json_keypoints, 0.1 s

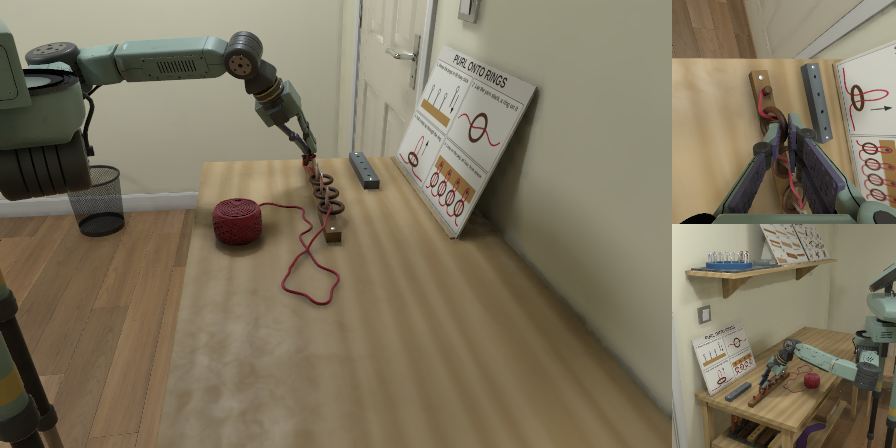R 747 140 87, 57 -3 -82, 67 -56 49, 10. Base. Camera 194 -746 462, 51 71 -49, 82 -57 4
{"arm": {"points": [678.1, 143.6, 185.8, 736.9, 148.2, 80.3, 756.6, 131.6, 94.7]}, "base": [0.0, 0.0, 0.000]}

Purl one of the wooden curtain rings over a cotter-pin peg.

{"arm": {"points": [666.2, 166.5, 176.7, 733.1, 153.8, 77.4, 746.3, 144.6, 89.5]}, "base": [0.0, 0.1, 0.000]}
